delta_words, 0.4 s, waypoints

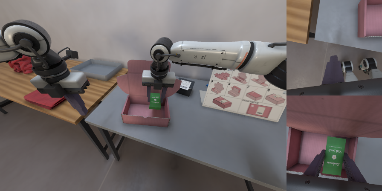R 63 340 371, 1 98 17, 99 1 -11, 54. L -241 296 253, 0 100 7, 100 0 0, 0. Base. Head 0 40. Camera 1237, 0 64 77, 100 0 0

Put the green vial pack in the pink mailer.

R right 1 down 68 near 1 tipaway 0 close 8
